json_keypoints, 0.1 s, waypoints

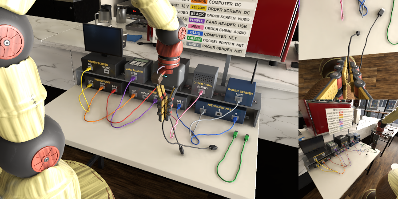R 458 13 217, 0 -2 -100, 35 -94 2, 3. Base. Camera -83 -434 682, 62 60 -51, 71 -70 3
{"arm": {"points": [457.6, 14.8, 336.8, 453.7, 23.7, 216.6, 461.9, 2.2, 216.9]}, "base": [0.0, 0.0, 0.000]}

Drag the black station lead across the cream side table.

{"arm": {"points": [429.7, 92.3, 317.4, 425.4, 100.9, 197.4, 433.4, 82.5, 197.4]}, "base": [-0.8, -0.1, 0.000]}
